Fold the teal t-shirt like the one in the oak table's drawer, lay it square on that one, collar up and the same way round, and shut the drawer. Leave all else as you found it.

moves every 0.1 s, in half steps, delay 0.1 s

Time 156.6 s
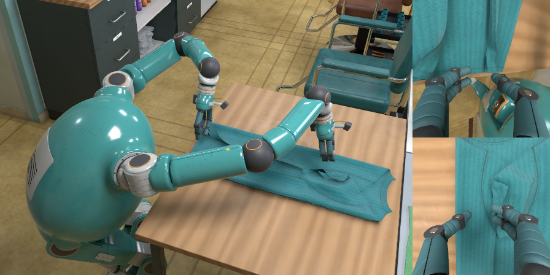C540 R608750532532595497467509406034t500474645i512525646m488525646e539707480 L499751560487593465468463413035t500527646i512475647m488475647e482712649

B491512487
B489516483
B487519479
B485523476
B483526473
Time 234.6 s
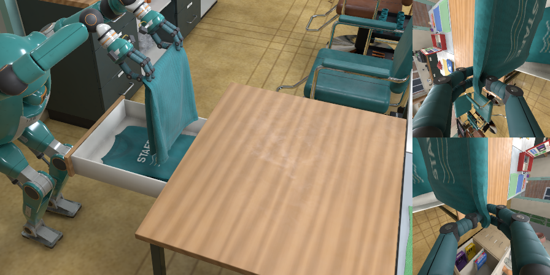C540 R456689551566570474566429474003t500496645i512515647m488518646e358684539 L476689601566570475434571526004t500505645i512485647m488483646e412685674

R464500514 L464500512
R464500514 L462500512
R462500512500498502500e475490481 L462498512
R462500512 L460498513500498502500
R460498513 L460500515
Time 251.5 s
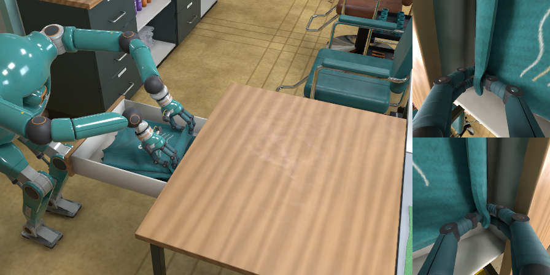C540 R472784553554583487581445479003t500496645i512515647m488517646e370730535 L486784604554583486419555521003t500505645i512486647m488483646e424727680

R505502497495500489500t500494499i500497498m500496499 L508500498496500491500t500505499i500502498m500503500
R507500496495500487500t500486500i500502499m500500501 L508500498497500488500t500514501i500497500m500499501
R507500496497500486500t500486501i500504500m500502501 L510498498497500486500t500514501i500495500m500498501
R508498498497500488500t500488501i500504500 L510498498497500486500t500512501
R508498500498500490500t500495501i500502500m500501500 L510500498497500488500t500504500i500498500
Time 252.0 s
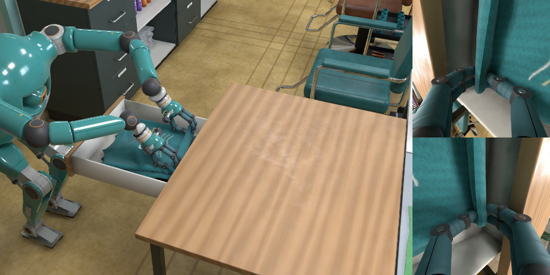C540 R474783552563576484574435481020t500481645i512518647m488518647e368732533 L488783604563576484426565519021t500520646i512482647m488483647e425728681

R508500500498500490500t500500501 L512502497498500490500t500499500
R508502498498500490500t500502500 L511502495498500490500
R506500499498500492500 L511500495498500492500t500497499i500503499m500503499
R503500497499500494500 L512500497499500494500t500495498i500506498m500506498
R503500497 L512500497t500500501i500500501m500499500
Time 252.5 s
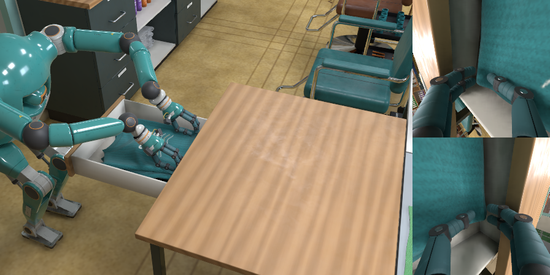C540 R476783552568571483569430482020t500481646i512518646m488518647e368733532 L491783603568571483431570518018t500519645i512483646m488483646e424729681

R504496499 L508496498t500501501i500498501
R502490502 L506488499t500502501
R500482500 L502480500
R500474500 L500476500
R500468500 L500470500e500474500
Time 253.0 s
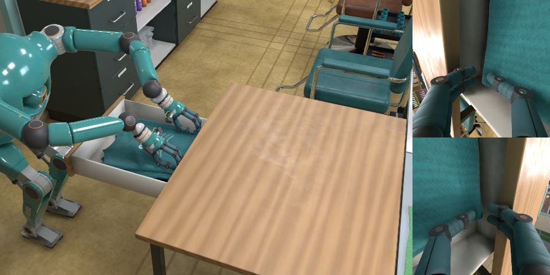C540 R476780552569571482568429482020t500481645i512518646m488518647e368731532 L493780603569571483432571518020t500519646i512482647m488482646e424728680

R500464500 L500464500e500474500
R496462501 L498460500
R494464501 L496464501
R496476501 L498478500
L500492500
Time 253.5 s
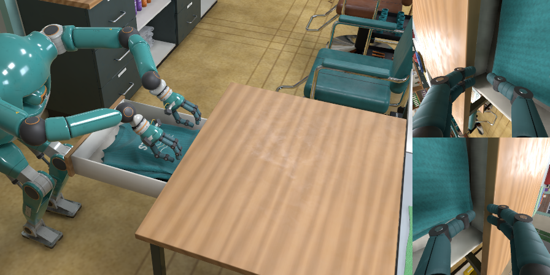C540 R475771552569570482568429482020t500481645i512518646m488518647e367727531 L492771603569571482432571518020t500519646i512482647m488482647e424723681

hold
hold
R487490497503500503500 L492490508497502505500
R472482492507502505500 L483480518496502509500
R465474489510504506500 L477474524496504509500
R461476490510504506500 L475476526496504511500
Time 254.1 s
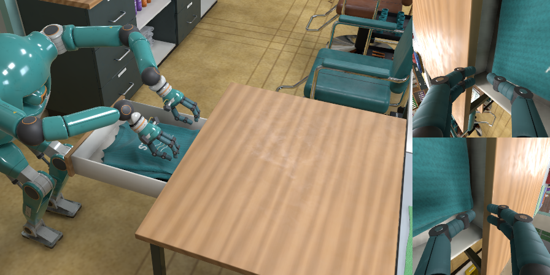C540 R471768551567573484570431479020t500481645i512518646m488518647e364724527 L490768605565573480429568517020t500519646i512482647m488482647e424720687

R459476489510502506500 L476478530494504511500
R456478485510502508500 L474478530494504511500
R451480484512504510500 L472482533495506513500
R449484483514502509500 L471484535493506516500
R449490481516500509500 L472490539494506518500
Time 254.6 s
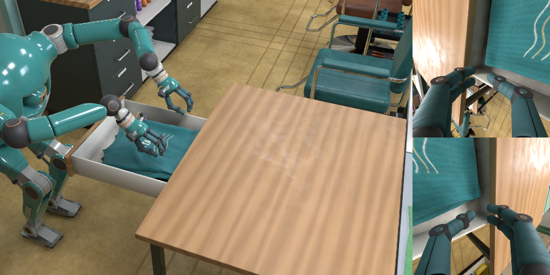C540 R460762548562578489573438472020t500481645i512518646m488518647e357721520 L483762613557578474423562517020t500519646i512482647m488482647e423717697

R449490481516500509500 L472490541494506518500
R446492479517500511500e456484469 L472490541494506518500
R446492479517500511500e457488471 L473490543492506518500
R448492479516500509500e457494473 L473494543492508518500
R448494479516500509500 L473494543494508518500
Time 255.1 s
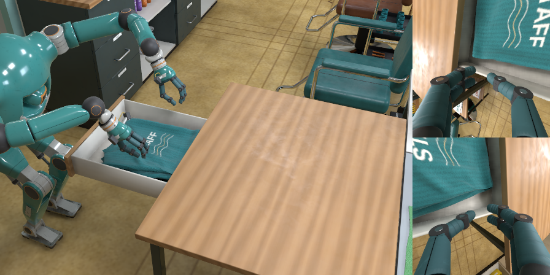C540 R444760542554584503578451462020t500481645i512518646m488518647e343718509 L474760625541584465415549518020t500519646i512482647m488482647e419715714

R448494477516500509500 L475494544493506516500
R450496478514500509500 L477498544493506516500
R453498480514500507500 L478498542495506515500
R456498479512498508500 L480498539495506513500
R459500480512498508500 L481500537495504513500
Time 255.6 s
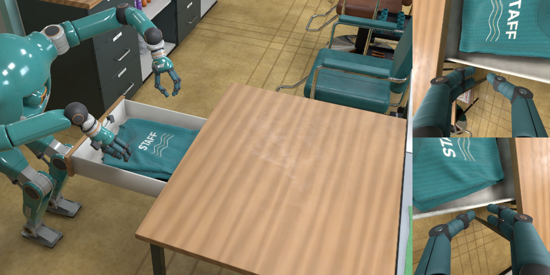C540 R431759537548586514581462456020t500481645i512518646m488518647e332717504 L467758635527587458410538521020t500519646i512482647m488482647e415715724

R466500483511500506500 L485500532496504511500
R479500490 L490500519497502507500
R493500497
L500500500
hold
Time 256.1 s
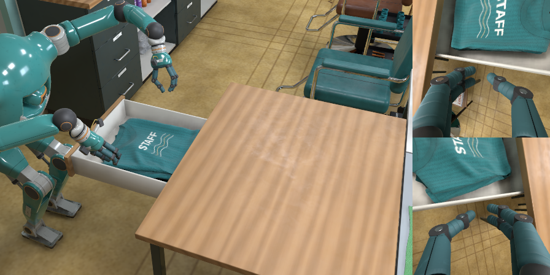C540 R424758534545587520583468454020t500481645i512518646m488518647e326717502 L463758642519587455408532522020t500519646i512482647m488482647e411715730

R500500500500500502500t500496500i500504500m500504500
R501500506503504503500t500487500i500513500m500513500
R505500511503510505500t500480500i500520500m500521500
R507500513504512507500t500475500i500525500m500525500
R507500513506514509500t500474500i500527500m500527500
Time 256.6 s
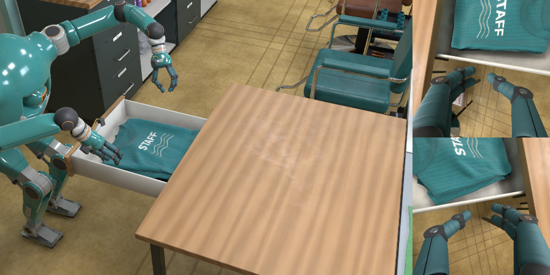C540 R424758535543588520582471451043t500469646i512529647m488529647e327717502 L463758642519587455408532522020t500519646i512482647m488482647e412715730

R505500513506514509500t500472500i500527500m500527500
R505500515506514509500t500473499i500528499m500527499
R505500515506516509500t500481499i500516500m500516500
R505500515506516509500i500511499m500511499
R505500515506516509500t500496500
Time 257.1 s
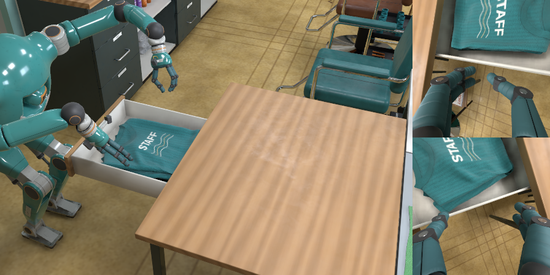C540 R425758539538590519576481438124t500428646i512569647m488569647e332717504 L464758642519587455408532522020t500519646i512482647m488482647e412715730

R508500517506516511500
R508500517508516510500m500501500
R506500517508518510500
R506500517506518511500
R506500517506518511500
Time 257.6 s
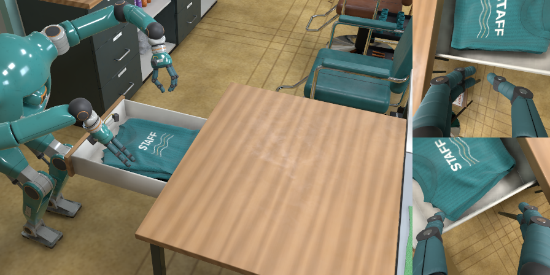C540 R427758543533592520567492426126t500424646i512574646m488574647e338716507 L464758642519587455408532522020t500519646i512482647m488482647e412715730

R508502517508518510500
R508502517509518512500e519492514 Le500500500
R506500517509520512500
R506498517506520511500
R506502517506518511500
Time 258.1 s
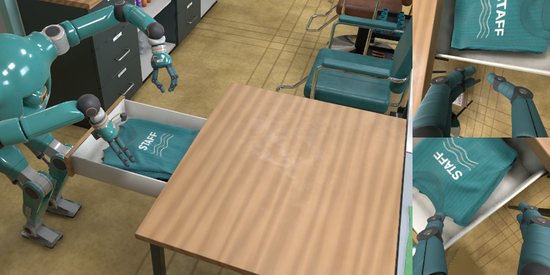C540 R429759548526594522552505415126t500424646i512574646m488574647e344715510 L464758642519587455408532522020t500519646i512482647m488482647e412715730

R508502517509518512500
R507500515509520512500
R505500515506520511500
R506502517504520509500
R505504515504522509500
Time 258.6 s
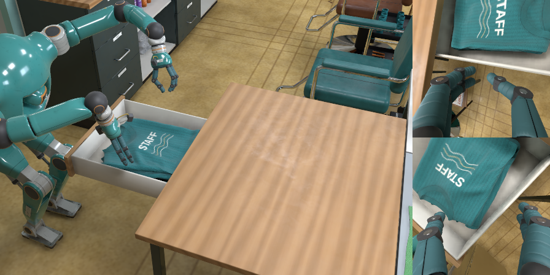C540 R430759553519595524535516408126t500424646i512574646m488574647e349715514 L464758642519587455408532522020t500519646i512482647m488482647e412715730

R505506515504522509500
R505506515504522507500
R505508515504520507500
R505510513504520509500
R505510513504520509500
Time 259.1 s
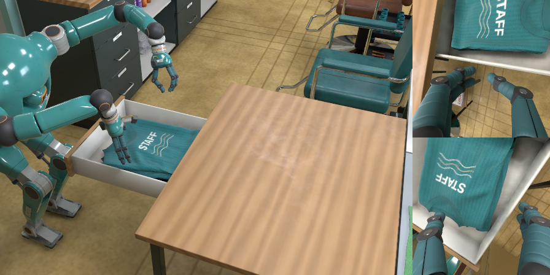C540 R432760557516596524514522403126t500424646i512574646m488574647e353715517 L464758642519587455408532522020t500519646i512482647m488482647e412715730

R503510514502520508500
R503510514502520508500
R505512511504518507500
R505514511504518507500
R503514512504518507500
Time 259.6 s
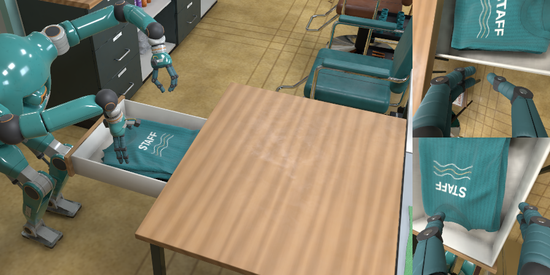C540 R433763560513596523493525403126t500424646i512574646m488574647e356716519 L464758642519587455408532522020t500519646i512482647m488482647e412715730

R502512510504518507500
R504512509504516507500
R504510509501514506500
R502510510501514506500
R502510508503514505500
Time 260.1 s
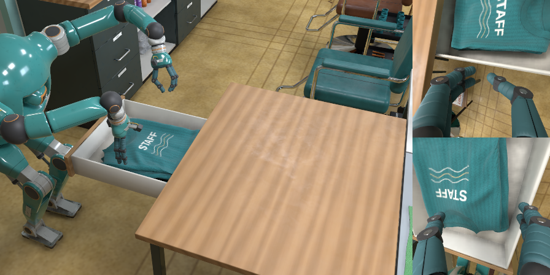C540 R434767563510597524476526406126t500424646i512574646m488574647e358717522 L464758642519587455408532522020t500519646i512482647m488482647e412715730

R501510506503514505500
R501506504
hold
R500500502500500500500
hold
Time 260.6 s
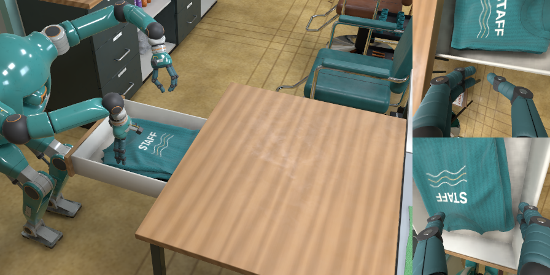C540 R434769565509596525467526409126t500424646i512574646m488574647e359718522 L464758642519587455408532522020t500519646i512482647m488482647e412715730

R500500500
R500508498
R498516498502500500500
R496522499
R496524501502500500500
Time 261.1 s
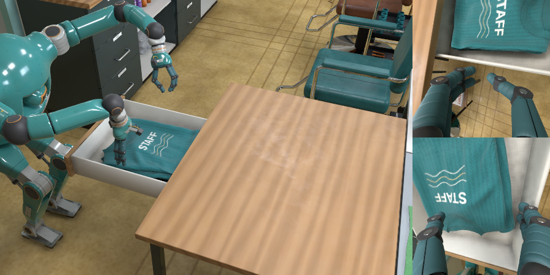C540 R434771565509596526467527410126t500424646i512574646m488574647e359720522 L464758642519587455408532522020t500519646i512482647m488482647e412715730

R496526499502500500500
R496526499503500497500e492504492
R496528499e492508492
R498528498502500500500e492514493
R496530499502500500500
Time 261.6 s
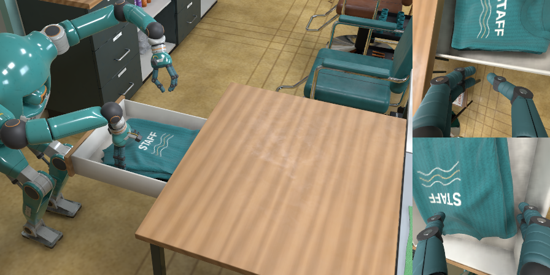C540 R433777565510596527467529410126t500424646i512574646m488574647e357722520 L464758642519587455408532522020t500519646i512482647m488482647e411715730

R496526501504500499500
R496526499
R498524498502500500500
R498522500502500498500
R498518500
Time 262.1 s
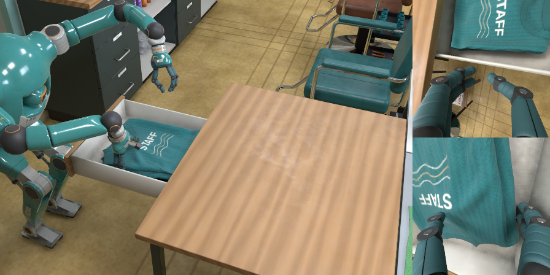C540 R432786564511595530467532411126t500424646i512574646m488574647e356726518 L464758642519587455408532522020t500519646i512482647m488482647e411715730

R498512500
hold
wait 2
R500500500
R500502500
R500506500
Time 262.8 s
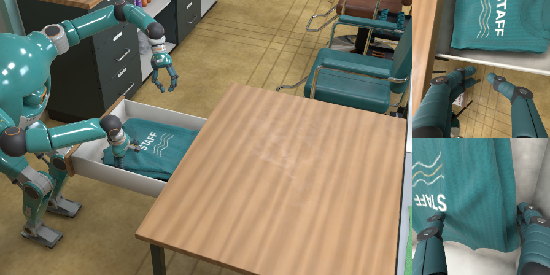C540 R431788565511595530467532411126t500424646i512574646m488574647e356727518 L464758642519587455408532522020t500519646i512482647m488482647e411715730

R500508500
R498508500
R498506500
R500506498
R500508498
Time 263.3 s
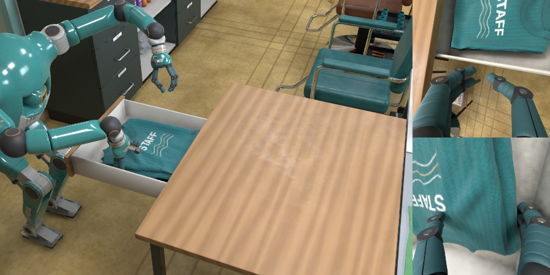C540 R431789565511595530467532411126t500424646i512574646m488574647e355728518 L464758642519587455408532522020t500519646i512482647m488482647e411715730

R500508500502500500500
R498506500
R500500500500500500500
hold
hold
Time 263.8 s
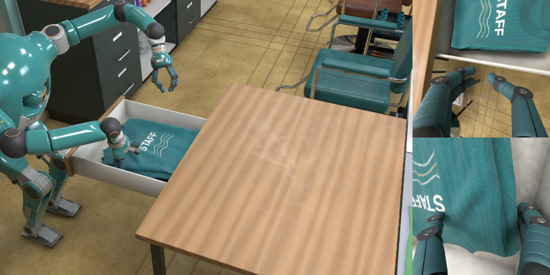C540 R431790564511595531467533411126t500424646i512574646m488574647e355729518 L464758642519587455408532522020t500519646i512482647m488482647e411715730

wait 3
R497500503
R493500508
R494498510502500500500
R494498510
R492498508
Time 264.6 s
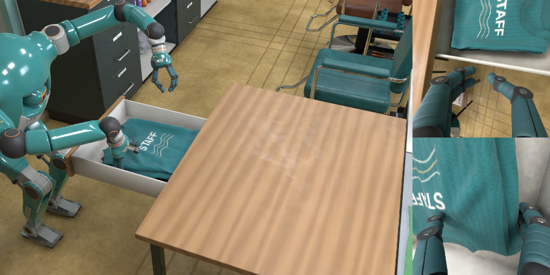C540 R430790566512594531467533411126t500424646i512574646m488574647e355729518 L464758642519587455408532522020t500519646i512482647m488482647e411715730

R490498508502500500500
R488498509
R488498511502500500500
R488496511504500499500
R488496509504500499500
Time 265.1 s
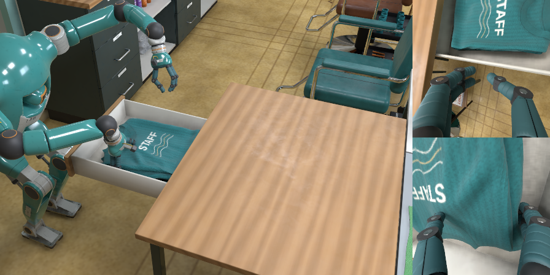C540 R427789569512594533468535412126t500424646i512574646m488574646e353728516 L464758642519587455408532522020t500519646i512482647m488482647e411715730

R485498507504500499500
R484498510506500499500
R486496509
R488496509504500499500
R488496509506500499500
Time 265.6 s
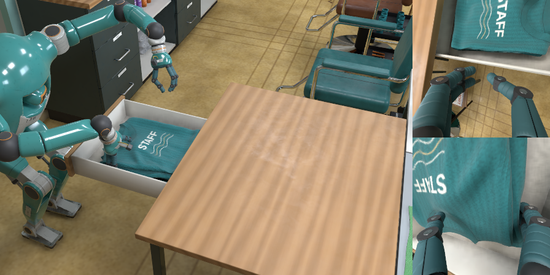C540 R423789571513592536468538413126t500424646i512574646m488575646e350728514 L464758642519587455408532522020t500519646i512482647m488482647e411715730

R489496506506500499500
R491494506506500499500
R491492506505500497500
R491492506505500497500
R493492506506500499500
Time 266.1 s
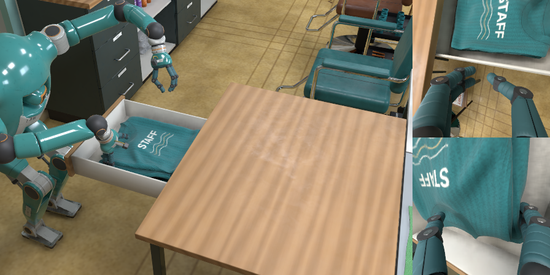C540 R420787573515590541469543415126t500424646i512574646m488575646e347729511 L464758642519587455408532522020t500519646i512482647m488482647e411715730

R495492503
R495490503504500499500
R495490503506500499500
R497492503
R498496502502500500500
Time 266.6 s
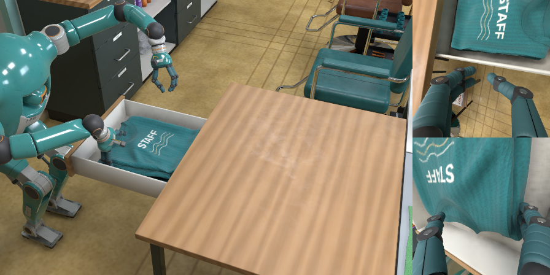C540 R419784574516588545469548418126t500424646i512574646m488575646e345728510 L464758642519587455408532522020t500519646i512482647m488482647e411715730

hold
R500500500
hold
Lt500504500i500496500m500496500
L495500497501494504500t500512500i500488500m500488500
L493500495502490508500t500520500i500480500m500480500
L490500494502488508500t500525500i500475500m500475500
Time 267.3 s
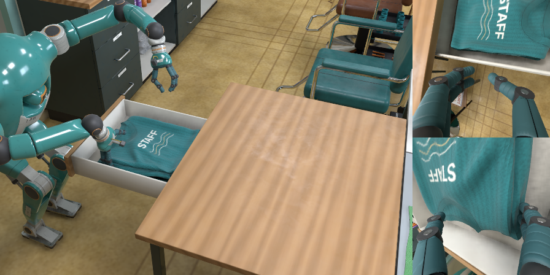C540 R419784574516588546469548418126t500424646i512574646m488575646e344728510 L463758642519587455407530520028t500523646i512478647m488478647e412715729

L490500492502486508500t500527500i500473500m500473500
L490500492502486510500t500526500i500472500m500473500
L488500492501486512500t500527499i500475499m500473499
L488500492501484512500t500520499i500480499m500480499
L488498492502484510500t500511499i500488499m500488499
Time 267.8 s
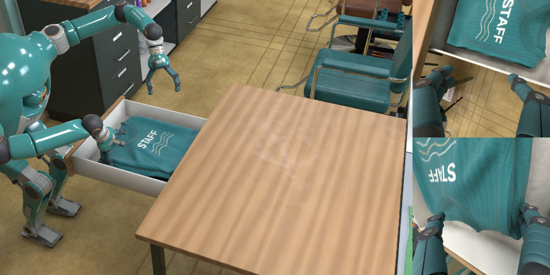C540 R419784574516588546469548418126t500424646i512574646m488575646e345728510 L460758640516590459402520507116t500568646i512435647m488434647e413714727

L488498490503484512500t500504500
L486500491503484512500
L486502491501482512500
L486500491501482512500
L483500489503482514500
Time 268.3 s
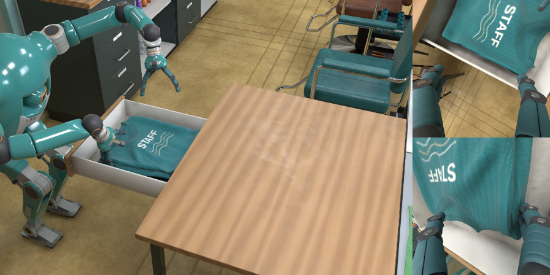C540 R419784574516588546469548418126t500424646i512574646m488575646e345728510 L456758637512592463401509491126t500575646i512426647m488426646e415713724

L483500489503482514500
L483502489503482514500
L483500489501480514500
L483500489501480514500
L483500489503480514500
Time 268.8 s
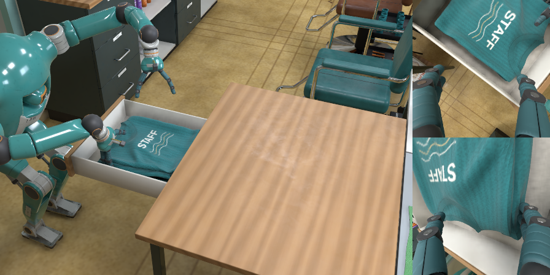C540 R419784574516588546469548418126t500424646i512574646m488575646e345728510 L452759635507594466403498475126t500575646i512426647m488426646e416713721

L483500489503480514500
L483500489503480514500
L483502489503480512500
L481502490503480512500e502494491
L479504488503480512500e502488489
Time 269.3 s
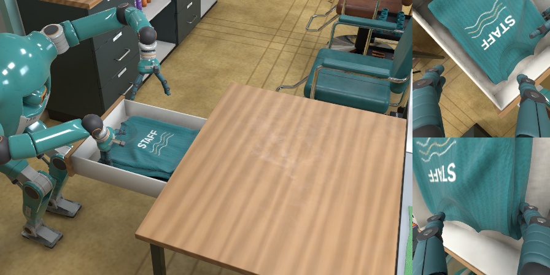C540 R419784574516588546469548418126t500424646i512574646m488575646e345729510 L447759632501595470412486455126t500575646i512426647m488426646e418712717

L481504488502478510500e502494491
L481506488502478508500
L481508488502478508500
L481508490504480509500
L481510490504480509500
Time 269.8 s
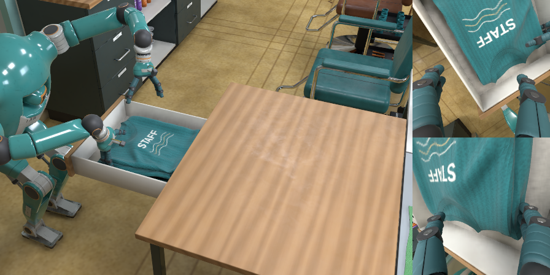C540 R419784574516588546469548418126t500424646i512574646m488575646e345729510 L441760628498596472425480437126t500575646i512426647m488426646e418711714

L481510488502480508500
L481512488502480508500
L481514490504480509500
L481514490504480509500
L481512490502480508500
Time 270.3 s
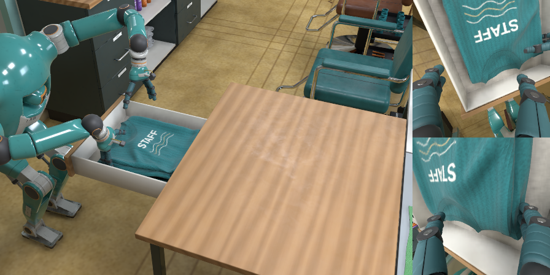C540 R419784574516588546469548418126t500424646i512574646m488575646e345729510 L436764625495596474440476423126t500575646i512426647m488426646e419712712

L481512490501482506500
L484514491502484508500
L484514491502484508500
L484512491503484505500
L484510491503484505500
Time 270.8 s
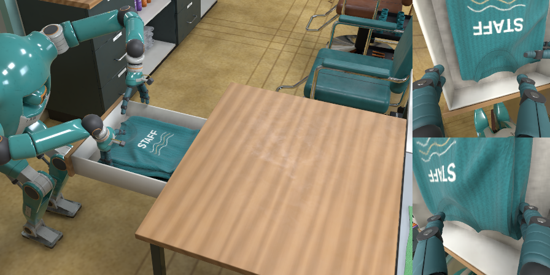C540 R419784574516588546469548418126t500424646i512574646m488575646e345729510 L431767623493597475456474414126t500575646i512426647m488426646e420713710

L486510491501486506500
L488512492501488506500
L493508495501492504500
hold
hold
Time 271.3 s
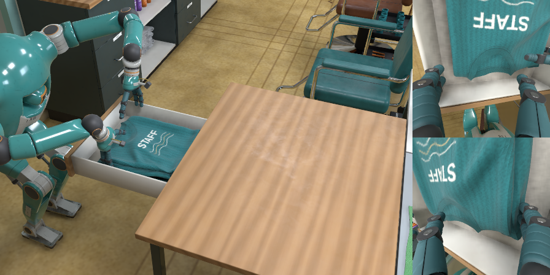C540 R419784574516588546469548418126t500424646i512574646m488575646e345729510 L428770621491597476467474409126t500575646i512426647m488426646e421714708

L500508502e500496498
L500516502
L500522500
L500526502
L502528502
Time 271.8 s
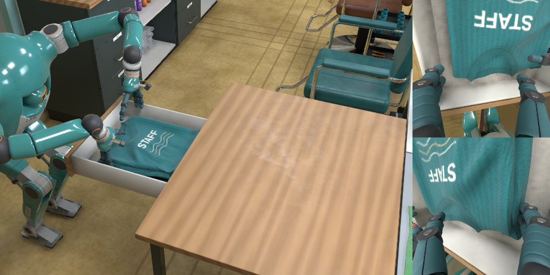C540 R418784574516588546469548418126t500424646i512574646m488575646e344728510 L428773621491597476467474409126t500575646i512426647m488426646e421714708

L502528500
L500528500498500500500
L500530502
L500530502
L500528500
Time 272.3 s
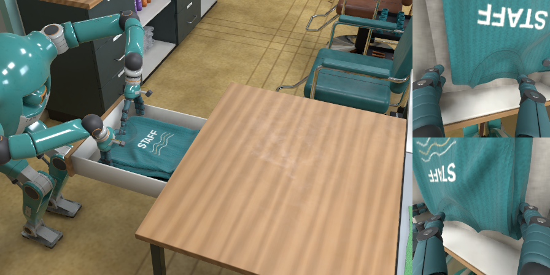C540 R418784574516588546469548418126t500424646i512574646m488575646e344728510 L428781621491596475467473410126t500575646i512426647m488426646e421718709

L500526500
L500526500
L500524502
L500520502498500500500
L500510500
